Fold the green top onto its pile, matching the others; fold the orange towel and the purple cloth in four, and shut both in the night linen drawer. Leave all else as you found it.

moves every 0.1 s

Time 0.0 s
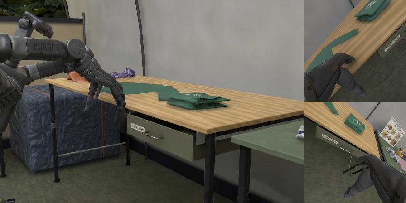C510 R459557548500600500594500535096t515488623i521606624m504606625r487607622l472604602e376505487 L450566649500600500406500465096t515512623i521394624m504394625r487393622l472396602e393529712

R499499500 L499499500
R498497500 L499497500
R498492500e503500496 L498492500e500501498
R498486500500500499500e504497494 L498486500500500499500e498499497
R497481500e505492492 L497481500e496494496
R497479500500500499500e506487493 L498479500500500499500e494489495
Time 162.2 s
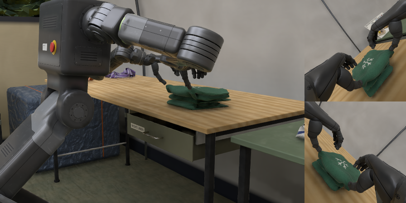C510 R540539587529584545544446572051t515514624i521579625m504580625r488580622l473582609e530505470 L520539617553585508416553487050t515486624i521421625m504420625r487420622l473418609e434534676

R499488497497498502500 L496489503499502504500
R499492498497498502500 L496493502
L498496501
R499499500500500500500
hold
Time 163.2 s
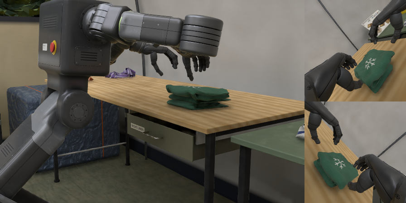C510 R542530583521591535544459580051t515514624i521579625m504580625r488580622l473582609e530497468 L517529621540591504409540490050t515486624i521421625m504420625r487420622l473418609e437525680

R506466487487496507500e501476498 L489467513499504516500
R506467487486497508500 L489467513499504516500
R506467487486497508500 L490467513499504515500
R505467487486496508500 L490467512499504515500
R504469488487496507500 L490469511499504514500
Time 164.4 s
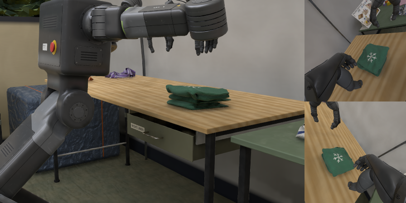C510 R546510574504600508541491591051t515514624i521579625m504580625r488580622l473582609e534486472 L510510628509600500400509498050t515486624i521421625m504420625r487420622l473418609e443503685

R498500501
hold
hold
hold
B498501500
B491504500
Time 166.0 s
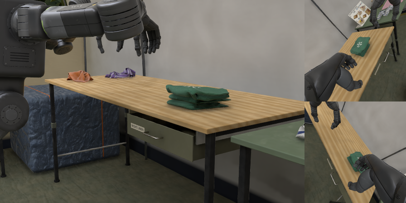C510 R492510566504600508541491591051t515514624i521579625m504580625r488580622l473582609e481486465 L457510620509600500400509498050t515486624i521421625m504420625r487420622l473418609e391502678

B442527500
B447525500
B453522500
B459519500
B467515500
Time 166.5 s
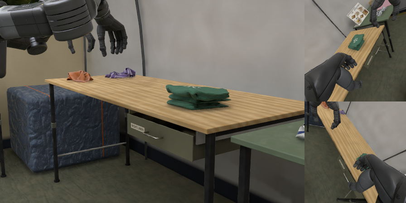C510 R461510561504600508541491591051t515514624i521579625m504580625r488580622l473582609e452486460 L425510615509600500400509498050t515486624i521421625m504420625r487420622l473418609e361503673

B476511500
B486506500
hold
hold
hold
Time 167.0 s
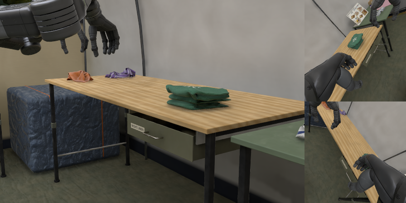C510 R456510561504600508541491591051t515514624i521579625m504580625r488580622l473582609e445486459 L421510615509600500400509498050t515486624i521421625m504420625r487420622l473418609e354503672

hold
hold
R501513500505503496500t500502500i500499500m500498500r500498500l500499500
R506528501509507492500t500507500i500493500m500493500r500493500l500493500
R508537501512508491500t500501500i500499500m500499500r500494500l500494500
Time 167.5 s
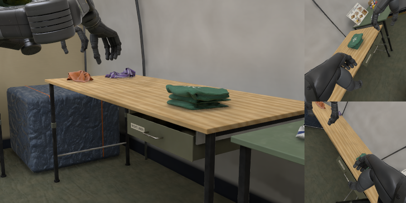C510 R458518561511598516546481587043t515518624i521575625m504575625r488576622l473577609e442488456 L420510615509600500400509498050t515486624i521421625m504420625r487420622l473418609e354503672

R508536501512508491500t501512498i500494499m500498499r500495500l500495500
R508536501512508491500t500501500i500498500m500498500l500499500
R508534502512508490500t500503500i500496500m500496500r500496500l500496500
R508534502512508490500t500502501i500497501m500496501
R508535502512508490500t500502500i500499500m500499500
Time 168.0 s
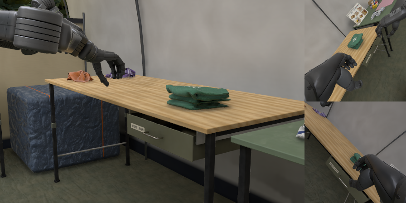C510 R463534562527591532552458574035t515522624i521571625m504572625r488570622l473572609e436494450 L420510614509600500400509498050t515486624i521421625m504420625r487420622l473418609e354503672

R508535502512508490500t501519496i499491498m500495499
R508535502512508490500t500501500i500498500m500497500
R509535502512508490500t500507499i500495500m500497500
R509535503512508490500t499492502i500503501m500500501e503531513
R508536503512508490500e502534516
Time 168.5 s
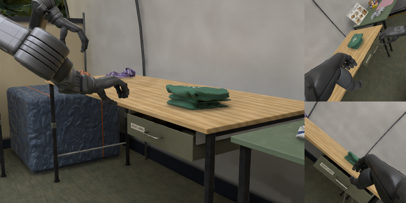C510 R469555564548575546552434553025t515529624i521567625m504569625r488570622l473572609e437507453 L420510614509600500400509498050t515486624i521421625m504420625r487420622l473418609e354503672

R508534503512508490500m500501500e500536517
R509531505510506490500e499535518
R511526506508505490500
R512523507507504491500
R512524507507504491500
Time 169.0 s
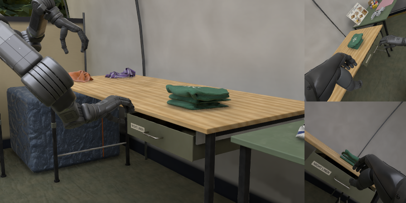C510 R475570567564558551545418536030t515525624i521569625m504570625r488570622l473572609e436524462 L420510615509600500400509498050t515486624i521421625m504420625r487420622l473418609e354503672

R511524507506504491500
R511525507506504491500
R511524507506504491500
R511525507506504491500
R512524507506504492500
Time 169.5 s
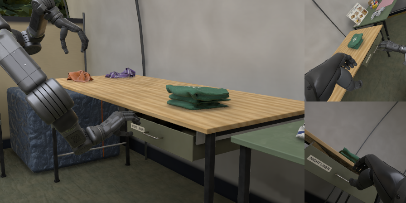C510 R482583570575541552533409524030t515525624i521569625m504570625r488570622l473572609e433539475 L420510615509600500400509498050t515486624i521421625m504420625r487420622l473418609e354503672

R511522506506504492500
R506514504
R501505501501501498500
hold
hold
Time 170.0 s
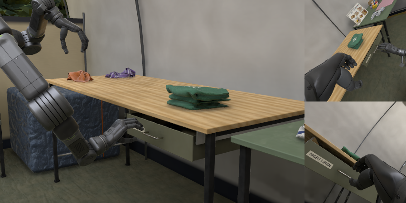C510 R484588572579534552528406519030t515525624i521569625m504570625r488570622l473572609e431545483 L420510615509600500400509498050t515486624i521421625m504420625r487420622l473418609e354503672

hold
hold
R500498500
R501498500e504497501
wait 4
R501499501
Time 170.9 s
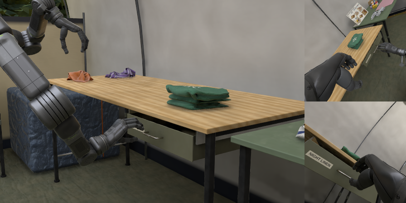C510 R485587572579534552528406519030t515525624i521569625m504570625r488570622l473572609e432544483 L420510615509600500400509498050t515486624i521421625m504420625r487420622l473418609e354503672

R503500502
R504501503
R503501504
R503501504
R504500503
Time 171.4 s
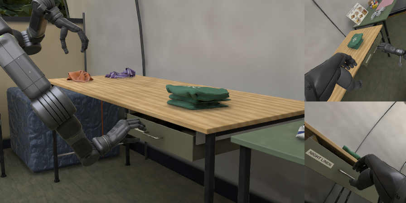C510 R487589573579534552528406519030t515525624i521569625m504570625r488570622l473572609e432545485 L420510615509600500400509498050t515486624i521421625m504420625r487420622l473418609e354503672

R504500503
R504500503
R503501504
R504501504
R504501503
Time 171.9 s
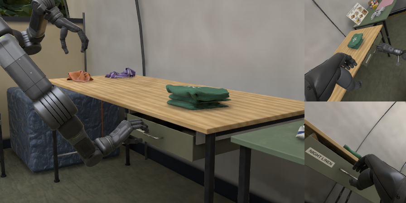C510 R490590575579534552528406519030t515525624i521569625m504570625r488570622l473572609e433546488 L420510615509600500400509498050t515486624i521421625m504420625r487420622l473418609e354503672

R504500503
R503501503
R503501503
R503501503
R504500503
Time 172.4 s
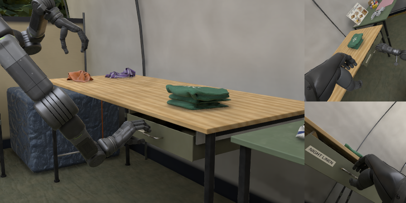C510 R492591577579534552528406519030t515525624i521569625m504570625r488570622l473572609e433546490 L420510615509600500400509498050t515486624i521421625m504420625r487420622l473418609e354503672

R504500504
R504501504
R503501503
R503500503
R504500503
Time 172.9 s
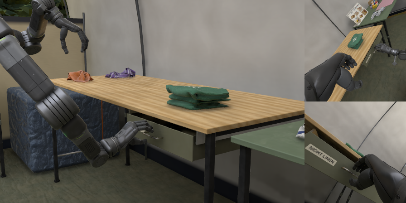C510 R494592578579534552528406519030t515525624i521569625m504570625r488570622l473572609e433547493 L420510615509600500400509498050t515486624i521421625m504420625r487420622l473418609e354503672

R504501504
R504501504
R503501503
R503501503
R503500503
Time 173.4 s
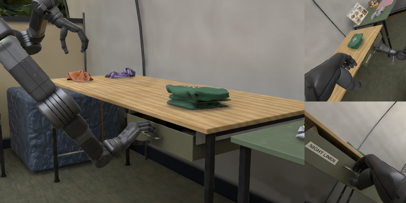C510 R496593580579534552528406519030t515525624i521569625m504570625r488570622l473572609e433548496 L420510615509600500400509498050t515486624i521421625m504420625r487420622l473418609e354503672

hold
R500499500
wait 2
Rt500503500i500498500m500498500r500497500l500498500
Rt500506500i500495500m500495500r500495500l500495500
Rm500495500r500494500
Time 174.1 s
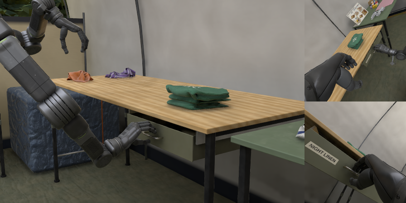C510 R497593581579534552528406519025t515528625i521567625m504567625r488567622l473569609e433548497 L420510615509600500400509498050t515486624i521421625m504420625r487420622l473418609e354503672

Rt500505500i500495500m500495500r500494500l500495500
Rt500504500i500495500m500495500r500494500l500495500
Rt500504500i500495500m500495500r500494500l500495500
Rt500505500i500495500m500495500r500494500l500495500
Rt500505500i500495500m500495500r500494500l500495500
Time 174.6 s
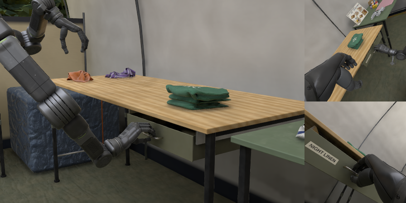C510 R497593581579534552528406519010t515535625i521559626m504559625r488557622l472561609e433548497 L420510615509600500400509498050t515486624i521421625m504420625r487420622l473418609e354503672

Rt500505500i500495500m500495500r500494500l500494500
Rt500505500i500494500m500495500l500494500
Rt500505500i500494500m500495500r500499499l500495500
Rt501509497i500494498m500497499r500497499
Rt503525489i499487494m501494497r500495498l501498499
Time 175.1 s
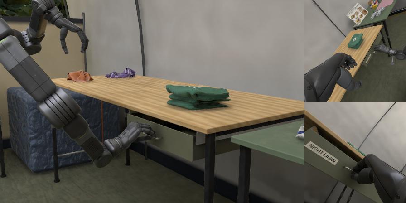C510 R497593581579534552528406519000t515540625i521553626m504552626r488554622l472555610e433548497 L420510615509600500400509498050t515486624i521421625m504420625r487420622l473418609e354503672

Rt505538478i498479489m501491495r501494497l501496499
Rt506540475i498478488m501491495r501493497
Ri498478488m500491495
Rl502495498
Rl502494498
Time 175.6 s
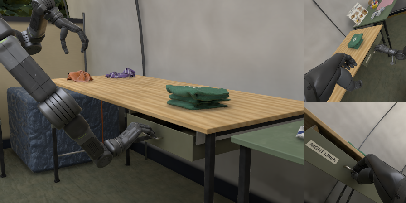C510 R497593581579534551528406520000t515544623i521551625m503548623r487551622l472555610e433548497 L420510615509600500400509498050t515486624i521421625m504420625r487420622l473418609e354503672

Rm502493496r501494497
Rl501495498
R498498499502500501500
hold
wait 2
R496498498l501497499
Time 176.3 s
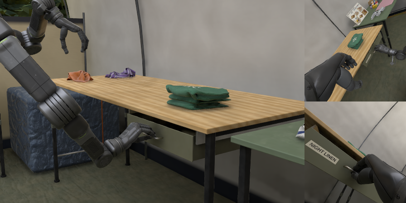C510 R497593581579534551528406520000t515544623i521551625m505548623r487551622l472555609e433548497 L420510615509600500400509498050t515486624i521421625m504420625r487420622l473418609e354503672

R494498496
R492498495
R490497494
R490497494
R490497494
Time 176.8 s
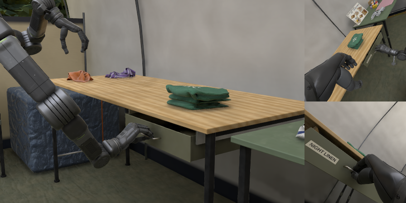C510 R495593579579534551528406520000t515544623i521551625m504548623r487551622l472555609e433548495 L420510615509600500400509498050t515486624i521421625m504420625r487420622l473418609e354503672

R490497494
R490497494
R490497495
R490497495
R490497494
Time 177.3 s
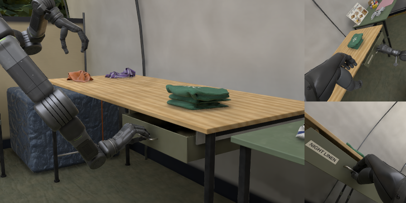C510 R492593577579534551528406520000t515544623i521551625m504548623r487551622l472555609e432548492 L420510615509600500400509498050t515486624i521421625m504420625r487420622l473418609e354502672

R490497494
R490497494
R490497495
R490497494
R490497494
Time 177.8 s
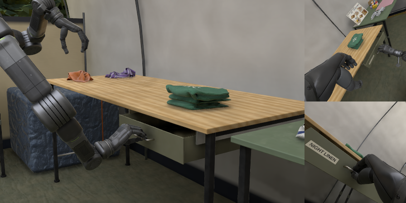C510 R488593575579534551528406520000t515544623i521551625m505548623r487551622l472555609e431548489 L420510615509600500400509498050t515486624i521421625m504420625r487420622l473418609e354503672

R491497495
hold
hold
hold
R495497497
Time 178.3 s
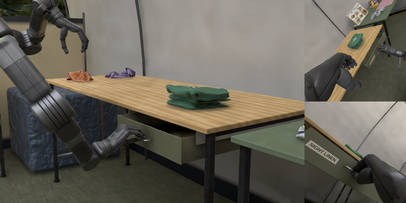C510 R487593574579534551528406520000t515544623i521551625m505548623r487551622l472555609e431548488 L420510615509600500400509498050t515486624i521421625m504420625r487420622l473418609e354503672

R490497495
R486498492
R485498491
R484498491
R484498491
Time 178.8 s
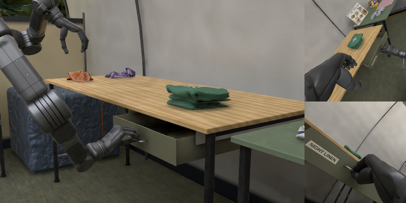C510 R482593571579534551528406520000t515544623i521551625m504548623r487551622l472555609e429548485 L420510615509600500400509498050t515486624i521421625m504420625r487420622l473418609e354503672

R484498491
R484498491
R484498491
R484498491
R484498491
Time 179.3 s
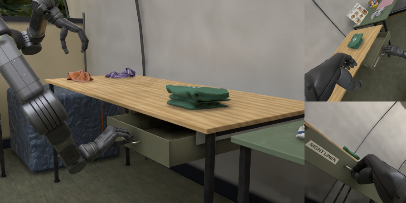C510 R476593567579534551528406520000t515544623i521551625m504548623r487551622l472555609e427547480 L420510615509600500400509498050t515486624i521421625m504420625r487420622l473418609e354503672

R484498491
R484498491
R484498491
R484498491
R484498491
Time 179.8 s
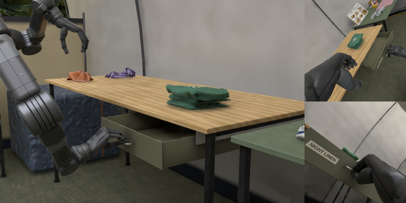C510 R470593563579534551528406520000t515544623i521551625m504548623r487551622l472555609e426547476 L420510615509600500400509498050t515486624i521421625m504420625r487420622l473418609e354503672

R484498491
R484498491
R484498492
R484498492
R484498491
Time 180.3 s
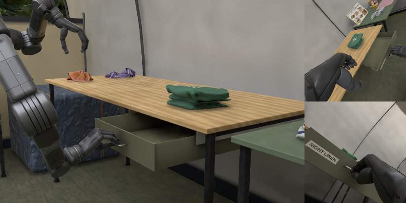C510 R464593559579534551528406520000t515544623i521551625m504548623r487551622l472555609e424547473 L420510615509600500400509498050t515486624i521421625m504420625r487420622l473418609e354503672

R484498491
R484499491
R484499491
R483499491
R483499491
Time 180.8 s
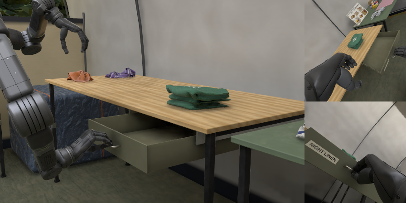C510 R458593555579534551528406520000t515544623i521551625m504548623r487552622l472555609e422546470 L420510615509600500400509498050t515486624i521421625m504420625r487420622l473418609e354503672

R486499493
R490499496
hold
hold
hold
R494498498
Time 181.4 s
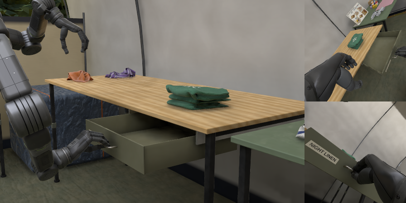C510 R456593554579534551528406519000t515544623i521551625m504548623r487552622l472555609e421546469 L420510615509600500400509498050t515486624i521421625m504420625r487420622l473418609e354503672

R493498497
R491499496
R490499496
R490499496
R490498496
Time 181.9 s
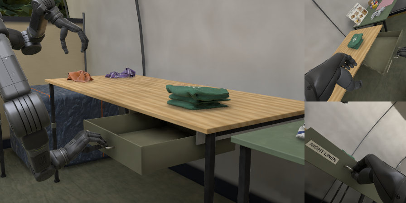C510 R454593552579534551528406520000t515544623i521551625m504548623r487552622l472555609e420546468 L420510615509600500400509498050t515486624i521421625m504420625r487420622l473418609e354503672

R490498496
R490499496
R490499496
R490499496
R490499496
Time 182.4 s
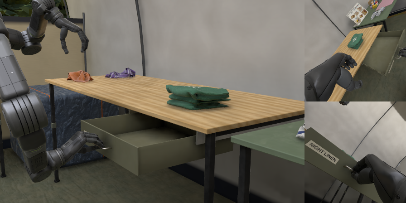C510 R451593550579534551528406519000t515544623i521551625m504548623r487552622l472556609e419546467 L420510615509600500400509498050t515486624i521421625m504420625r487420622l473418609e354503672

R490499496
R490498496
R490498496
R490499496
R490499496
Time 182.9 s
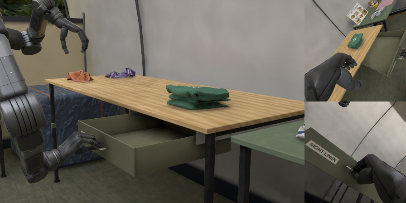C510 R449593549579534551528406519000t515544623i521551625m504548623r487552622l472556609e418546465 L420510615509600500400509498050t515486624i521421625m504420625r487420622l473418609e354503672

R490499496
R489498495
R489498495
R490499496
R491499496
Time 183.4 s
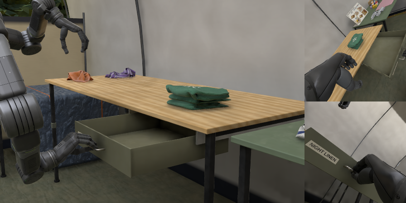C510 R446593547579534551528406519000t515544623i521551625m504548623r487552622l472556609e417546464 L420510615509600500400509498050t515486624i521421625m504420625r487420622l473418609e354503672

R490499496
R490499496
R490499496
R490499496
R489499496
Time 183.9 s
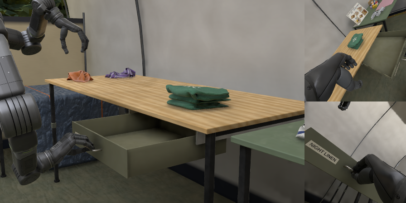C510 R443593545579534551528406519000t515544623i521551625m504548623r487552622l472556609e416545463 L420510615509600500400509498050t515486624i521421625m504420625r487420622l473418609e354503672

R489499496
R490499496
R490498496
R490499496
R490499496
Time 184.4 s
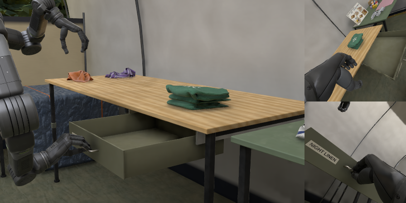C510 R441593544579534551528406519000t515544623i521551625m504548623r487552622l472556609e415545462 L420510615509600500400509498050t515486624i521421625m504420625r487420622l473418609e354503672

R490499496
R489499496
R490499496
R490499496
R490498496
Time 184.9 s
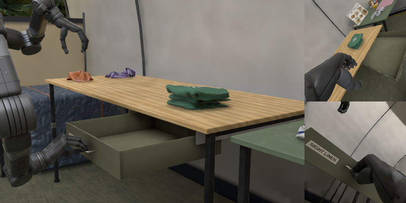C510 R438593542579534551528406519000t515544623i521551625m504548623r487552622l472556609e414545461 L420510615509600500400509498050t515486624i521421625m504420625r487420622l473418609e354503672

R490499496
R490499496
R490499496
R489499496
R490499496
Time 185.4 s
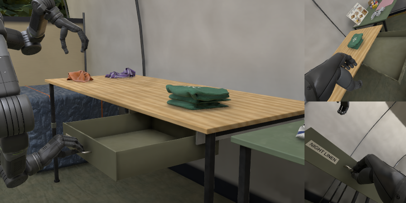C510 R435593540579534551528406519000t515544623i521551625m504548623r487552622l472556609e413545460 L420510615509600500400509498050t515486624i521421625m504420625r487420622l473418609e354503672

R490499496
R490499496
R490499496
R490499496e500500500
R490499496
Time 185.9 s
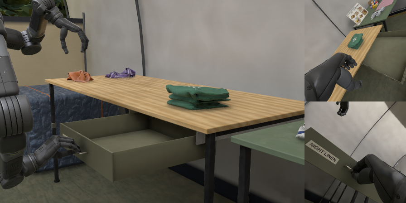C510 R433593538579534551528406519000t515544623i521551625m504548623r487552622l472556609e413545460 L420510615509600500400509498050t515486624i521421625m504420625r487420622l473418609e354503672

R490499496
R490499496
R490499496
R490499496
R490499496
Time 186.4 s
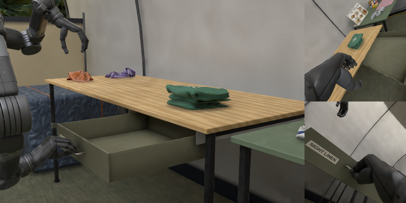C510 R430593537579534551528406519000t515544623i521551625m504548623r487552622l472556609e412545459 L420510615509600500400509498050t515486624i521421625m504420625r487420622l473418609e354503672

R489499496
R489499496
R490499496
R491499497
hold
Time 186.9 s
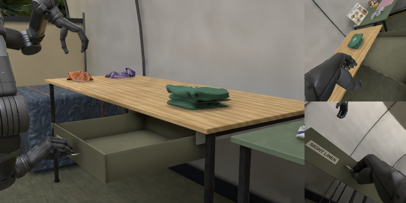C510 R428593535579534551528406519000t515544623i521551625m504548623r487552622l472556609e411545459 L420510614509600500400509498050t515486624i521421625m504420625r487420622l473418609e354503672

hold
hold
R499499500500500500500
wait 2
Rt506538476i498477488
R500499500500500500500
